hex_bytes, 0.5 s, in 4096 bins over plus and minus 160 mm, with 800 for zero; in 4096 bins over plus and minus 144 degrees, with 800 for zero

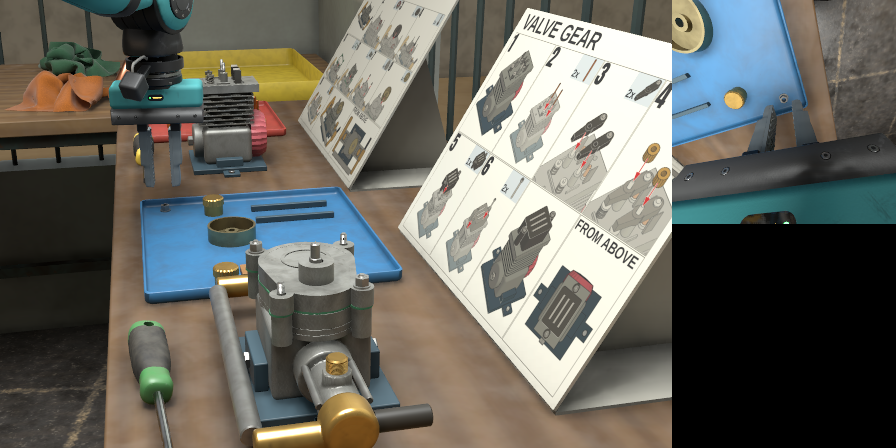R -222 322 1055, 0 100 0, -99 0 -12, 21. Camera 373, 0 35 94, 100 0 0

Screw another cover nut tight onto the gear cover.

8027FA91D800800800CE5
